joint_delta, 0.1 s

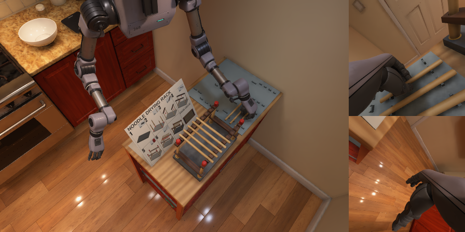R joints -17 23 97 -5 -69 0, 300 -495 46, -40 -46 -79, 91 -8 -41, 96, tips 15 -12 123, 26 105 124, 5 106 125, -16 106 122, -40 102 103. L joints 11 10 70 -2 -45 20, 536 384 28, 0 0 -100, -95 -30 0, 8, tips 15 -35 125, 21 -59 125, 5 -59 125, -11 -40 65, -27 -38 59. Torso joints 692. Base. Camera 933 -335 1204, -44 25 -86, 48 88 0

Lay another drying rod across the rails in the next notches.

L498501504501497500492t502480492i499509497m500510495r500500497l500500497 B500500500
